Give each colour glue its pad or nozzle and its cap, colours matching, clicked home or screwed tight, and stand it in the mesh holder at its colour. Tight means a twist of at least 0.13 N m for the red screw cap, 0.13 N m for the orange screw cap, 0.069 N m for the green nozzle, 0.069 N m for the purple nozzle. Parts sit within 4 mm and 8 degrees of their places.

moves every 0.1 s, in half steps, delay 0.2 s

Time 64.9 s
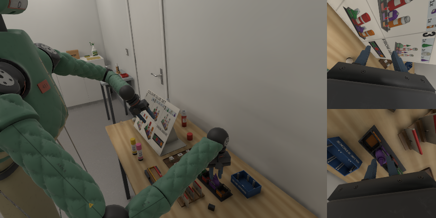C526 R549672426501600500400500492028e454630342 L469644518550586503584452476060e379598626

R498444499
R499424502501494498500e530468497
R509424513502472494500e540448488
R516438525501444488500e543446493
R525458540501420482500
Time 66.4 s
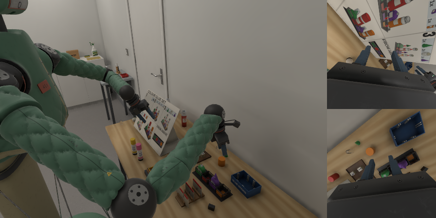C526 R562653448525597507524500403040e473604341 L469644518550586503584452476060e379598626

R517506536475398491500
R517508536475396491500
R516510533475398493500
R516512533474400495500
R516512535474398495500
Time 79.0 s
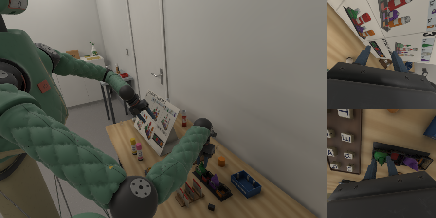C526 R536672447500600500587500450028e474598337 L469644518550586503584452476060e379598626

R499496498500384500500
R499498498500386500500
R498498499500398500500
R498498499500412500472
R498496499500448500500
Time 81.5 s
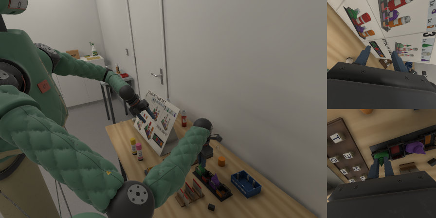C526 R537672447501600500534500406015e471604338 L469644518550586503584452476060e379598625

R498502499502614501500
R498502499502616501500
R498502499502616501500
R498502499502614501500
R498502499500608500500
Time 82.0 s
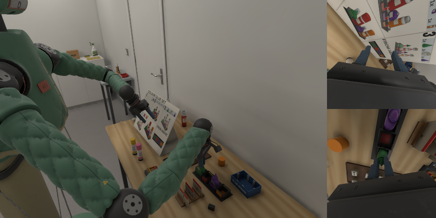C526 R536672447500600500430500429015e466615341 L469644518550586503584452476060e379598625

R498502499500572500500
hold
R500502500
hold
hold
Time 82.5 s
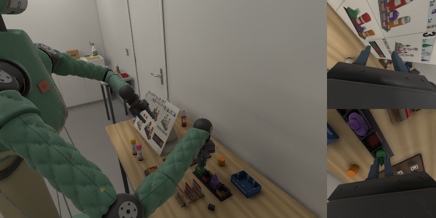C526 R536672447500600500402500482015e463620343 L469644518550586503584452476060e379598625

R498500499
R498498499502502499513
hold
R500496500
hold
R499496498500494500500
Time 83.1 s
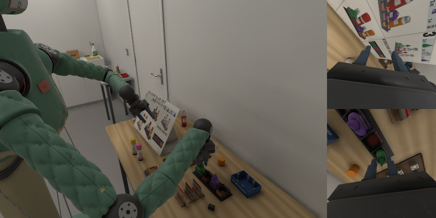C526 R537673447500600501402500483028e463620343 L469644518550586503584452476060e379598625

R497498497500466500500
R499498498500432500500
R499496498501406498500
R498496499501394498500
R498496499500388500500
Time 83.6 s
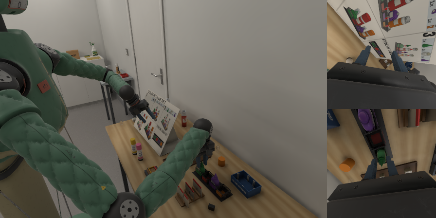C526 R537672447500600501412500452028e464618342 L469644518550586503584452476060e379598626

R499496498500386500500
R501496498501384498500
R498498499501388498500
R498496499500386500500
R499496498500386500500
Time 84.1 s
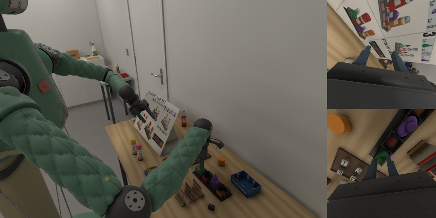C526 R537672447500600501493501400028e469608339 L469644518550586503584452476060e379598626

R499496498500386500500
R499496498501384498500
R498498499501384498500
R499498498500386500500
R498496499500386500500
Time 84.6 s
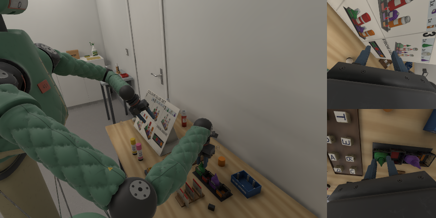C526 R537672447501600500581500442028e473600338 L469644518550586503584452476060e379598626

R498496499500386500500
R498496499500384500500
R499496498500386500500
R499496498501396498500
R496498499500414500472
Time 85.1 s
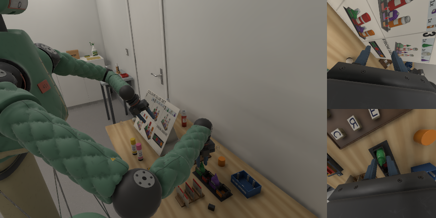C526 R537672447500600500588500548028e477591337 L469644518550586503584452476060e379598626

R498498499500448500500
R500496500500478500500
R499498498
R499498498500504500500
R499500498500526500500
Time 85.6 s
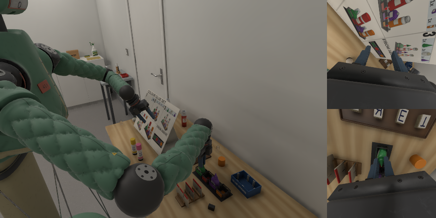C526 R537672447500600500561500579015e478588337 L469644518550586503584452476060e379598626

R498502499500554500500
R498502499502584501500
R498502499502604501500
R498502499500616500500e493528511
R498502499500618500500
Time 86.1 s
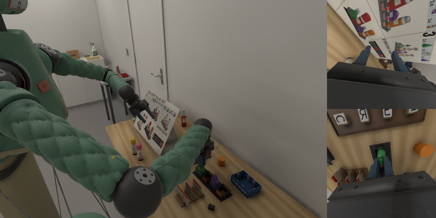C526 R537672447500600501593500537015e477592337 L469644518550586503584452476060e379598626

R498502499502620501500
R498502499502620501500
R498502499500618500500
R498502499500616500500
R498502499502620501500
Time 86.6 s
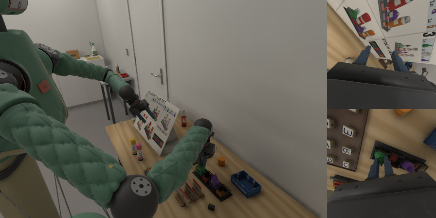C526 R537673447500600501585500447015e475597337 L469644518550586503584452476060e379599626

R498502499502618501500
R498502499502620501500
R498502499502620501500
R498502499502620501500
R498502499502616501500
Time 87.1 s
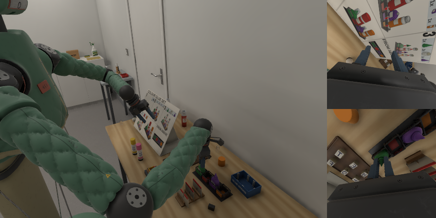C526 R537673447500600500486500401015e470608339 L469644518550586503584452476060e379599626

R498502499502606501500
R498502499500590500500
R498502499500580500500
R498502499502576501500
R498502499502566501500
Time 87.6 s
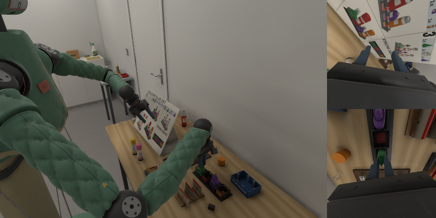C526 R536673447500600500419500441015e466615341 L469644518550586503584452476060e379599626

R498502499502554501500
R499502498500532500500
R499502498500516500500
hold
hold
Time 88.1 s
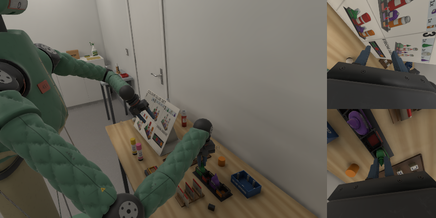C526 R536673447500600501402500481015e463620343 L469644518550586503584452476060e379599626

R499500498500474500500
R499496498500452500513
R499496498500460500500
R499496498501482498500
hold
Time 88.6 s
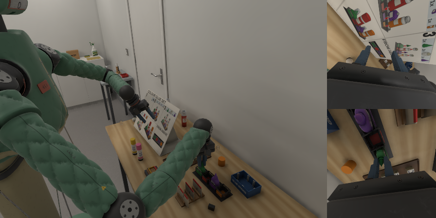C526 R537673447500600500408500461028e464618342 L469644518550586503584452476060e379599626

R499494498
R498486499
R498472499
R498450499
R502432501500502500500
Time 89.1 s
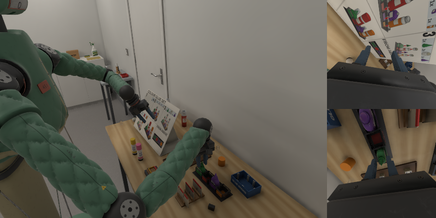C526 R536670447501600501409501459028e465617342 L469644518550586503584452476060e379599626

R512432518504508493500
R525442538508514486500
R544458568511526480500
R560472586514538477516
R570492597515550483500
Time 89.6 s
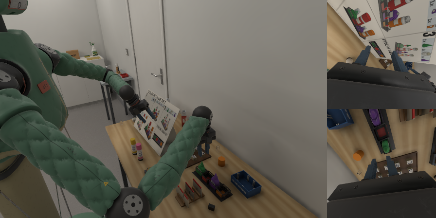C526 R542656454509599505406510469028e469614346 L469644518550586503584452476060e379599626

R572508596512556493500
R571518593509558506500
R566522588505556514500
R556524579498552522500
R543526565493542525500
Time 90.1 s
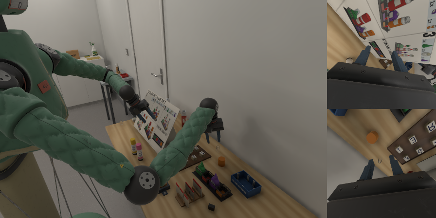C526 R560658479514599507402513516044e475617375 L469644518550586503584452476060e379599626

R528534545492528521500
R513540522495516511500
R504538507498508506500
R500528500
R499514498
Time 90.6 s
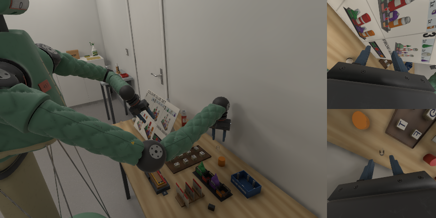C526 R567667489500600500407500538044e478613397 L469644518550586503584452476060e380599625

hold
hold
hold
R499508498
R497520497499500498500
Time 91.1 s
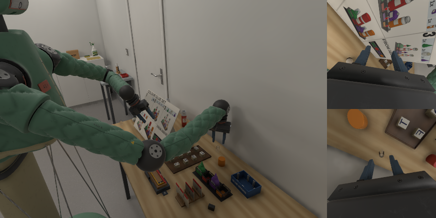C526 R567670490499600500408499538044e478614399 L469644518550586503584452476060e379599625

R497540497
R498552499
R499552498
R496542499
R497528497
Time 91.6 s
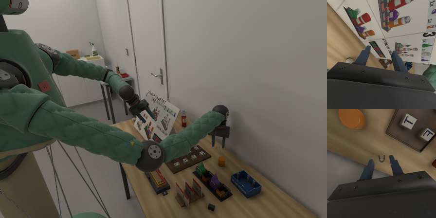C526 R567681490500600500408500538044e476616401 L469644518550586503584452476060e380599625

R499516498
R499506498
hold
hold
R499494498500498500473
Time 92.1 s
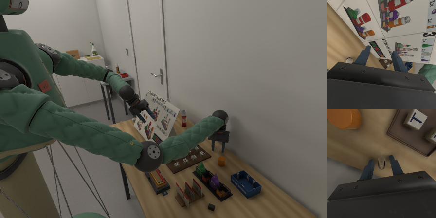C526 R567686490500600500408500538044e475618402 L469644518550586503584452476060e380599625

hold
R499496498
hold
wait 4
R497486497
R497472497
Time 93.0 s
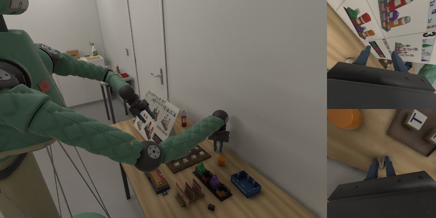C526 R567685490500600500407500537020e475617402 L469644518550586503584452476060e380599625

R498460493501500498500
R497456489503500497500
R491454471504500491500
R489450449506498485500
R484442428508496479500
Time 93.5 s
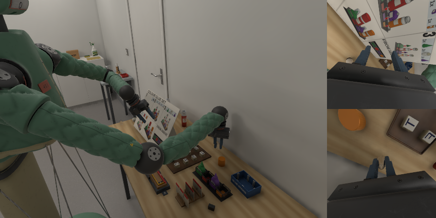C526 R567678488502600501407502537020e476617398 L469644518550586503584452476060e380599625

R481434414510494478500
R477434401507494481500
R472434393504494486500
R469440388500492494500
R468448386496490499500
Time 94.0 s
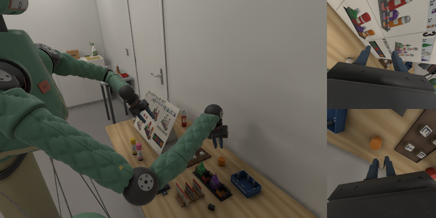C526 R562663468520598507407516534020e472620369 L469644518550586503584452476060e380599625

R464460379492490508500
R459470380491490518500
R462484386491492525500
R464498402491494527500
R473514429492496523500
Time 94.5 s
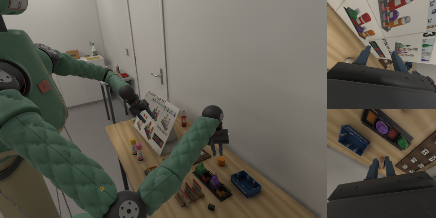C526 R553652438514599504404513526020e465616342 L469644518550586503584452476060e379599626

R482524458496498515500
R491530481
R495528495
R498514499
hold
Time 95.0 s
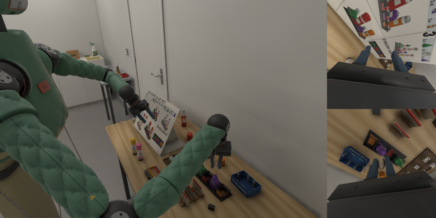C526 R548658425500600500403500523020e462615333 L469644518550586503584452476060e379599626

hold
hold
R498498499
hold
R499498502
R499498502
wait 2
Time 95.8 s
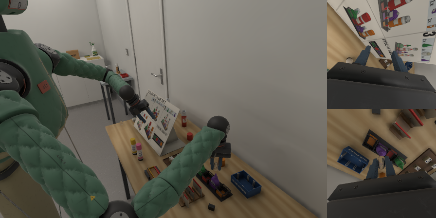C526 R548659426501600500403501523020e461615333 L469644518550586503584452476060e379599626

R498498499498500499490
R498500499494500498500
R498502499489500495500
R500506500483500493500
R500508500479500492500
R499512502476500489500
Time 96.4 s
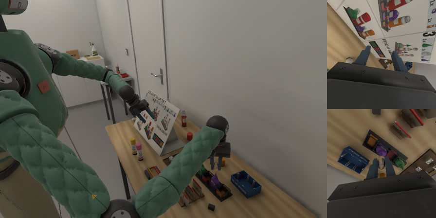C526 R548660426503600495403504523020e463615335 L469644518550586503584452476060e379599626

R498518501476500489500
R498522501478500490500
R498524499485500494500
R498524499490500497500
R496520499496500499500
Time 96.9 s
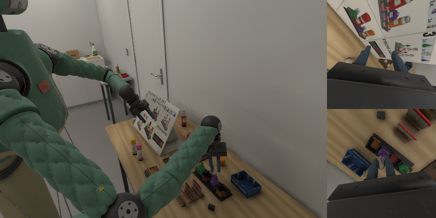C526 R549665427511596475404516521019e466615340 L469644518550586503584452476060e379599626

R498512499
R498508499
hold
R499500498
R499498496
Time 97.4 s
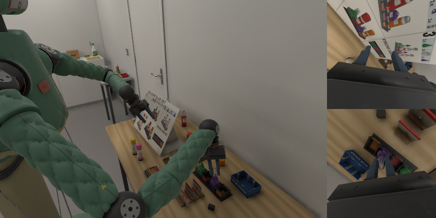C526 R549669427511596473404517520019e465616341 L469644518550586503584452476060e379599626

R500498494
R500498494502500501500
R499500496515500506500
R501500496530500512500
R501500496538500514500
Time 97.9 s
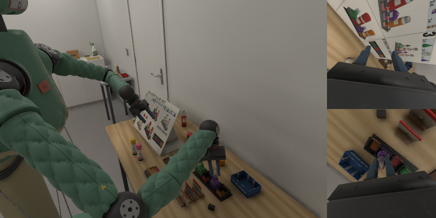C526 R549670426511596474404516521019e464616340 L469644518550586503584452476060e379599626

R499502498536500514500
R496500499525500509500
R498500501
hold
hold
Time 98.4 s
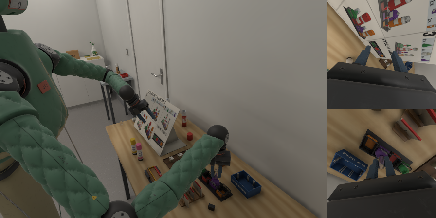C526 R549670426501600499403501523019e460619335 L469644518550586503584452476060e379599626

hold
hold
hold
hold
R497496497
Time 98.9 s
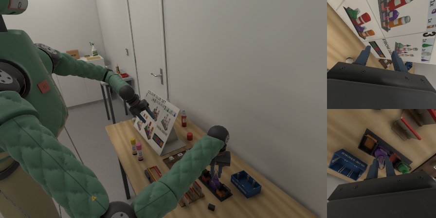C526 R549671426501600499403501523019e460619335 L469644518550586503584452476060e379599626

hold
hold
hold
R498500499
R498504499
R498506499
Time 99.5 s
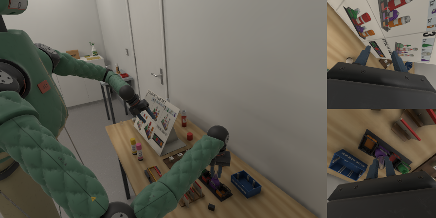C526 R549670426501600499403501523019e460619335 L469644518550586503584452476060e379599626

R498508499
R498510499
R499514498
R499518498
R499522498
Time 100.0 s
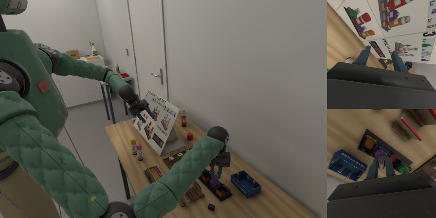C526 R549671426501600499403501523019e460619335 L468644518550586503584452476060e379598626

R497526497499500502500
R497530497
R496532499
R499498498
hold
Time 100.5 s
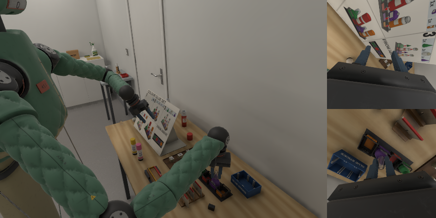C526 R549672426500600499403501523020e460619336 L468644518551586503584452476060e379599625

R499496498
hold
hold
hold
hold
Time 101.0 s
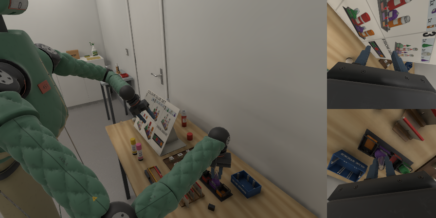C526 R549672426500600499403500523019e460619336 L469644518550586503584452476060e379599626

hold
R498496499500498500500
R494496498500486500500
R492496498500474500511
R492496498500480500500
R494496498500492500500
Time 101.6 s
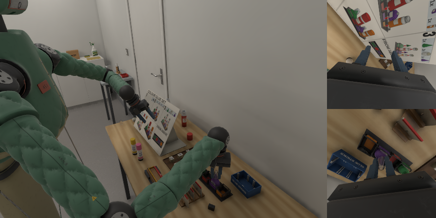C526 R549672426500600499401500517019e460618335 L469644518550586503584452476060e379599626

hold
R498496499 L498498499500500500484
R498486499 L495500503502502501500
R499470498 L491500512504504501500
R499450498 L479502534510512503500
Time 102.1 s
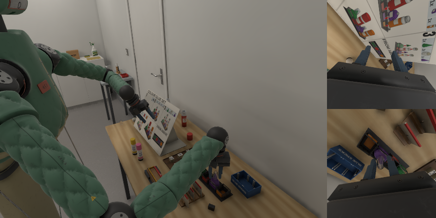C526 R548672426500600499401500510030e460618334 L469644518550586503584452476044e379598626

R499436496501498498500 L464506557517520505500
R503438480501494488500 L448510579525530509500e439438544
R508442461500488477500 L438514595530538512500e425424548
R515448436498482468500 L434516601534544513500e418422545
R521448421496476462529 L432520600535548515500e418426536
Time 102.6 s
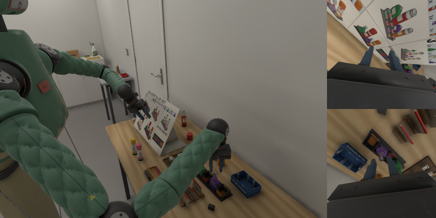C526 R549660424503600499400503509030e461614331 L462646529548588507581459459044e370590632

R524446409492470459500 L429522595534550519500
R524442401488466458500 L426524594531552523500
R524442395485466461500 L419524588522546526500
R522446392481468464500 L412522584513540528500
R520454400481474470500 L406522574504534530500
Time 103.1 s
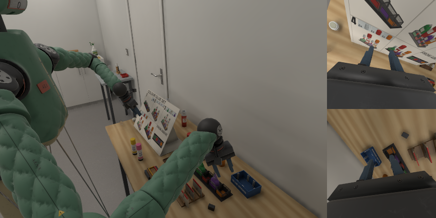C526 R554647404536593499408535485056e452603309 L445652554539591514559487420044e346570642

R517466411484478475500 L402522571498530532500
R511480441491486485500e478468465 L402520565493526533500
R504492470496494493500e493482486 L404520559490522530500
R503496488e502498501 L414526552489518526500
L427530541490516522500
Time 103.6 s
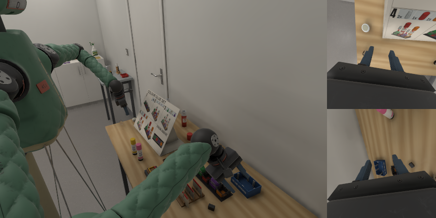C526 R559637382558582497424552460059e440591291 L420658574517598508533502405044e323552644

L451536528493510517500
L474538514497506510500
L491534504
L496526499
L499514498
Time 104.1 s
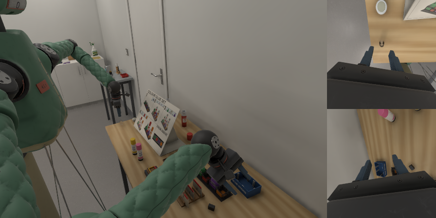C526 R559636380559581497425553460059e440590290 L405667584500600500521500402044e315546643

hold
hold
hold
hold
L498496499
L499496502
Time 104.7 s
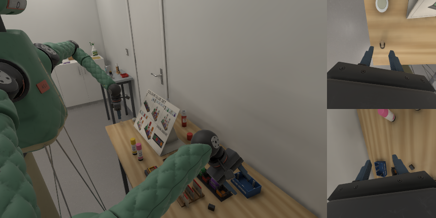C526 R559636380559581497425553460059e440590290 L405670584500600500521500402044e316547643

hold
hold
hold
L499508496
L500520494
L498538493
